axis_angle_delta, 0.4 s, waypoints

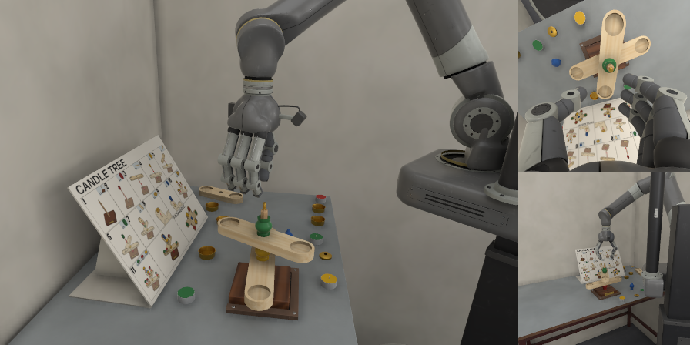R 348 428 267, -1 2 -100, -28 96 2, 60, tips 0 -42 176, 30 41 178, 0 41 178, -30 41 178. Base. Camera -168 933 544, 66 -66 -34, -70 -71 3

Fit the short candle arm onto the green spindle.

position: 14.7 -6.7 -3.6; rotation: -0.55 0.08 0.83 1.3; gripper: 7.0; thumb: 0.0 -0.5 0.0; index: 0.0 0.5 0.0; middle: 0.0 0.5 0.0; ring: 0.0 0.5 0.0
base: 0.0 0.0 0.0
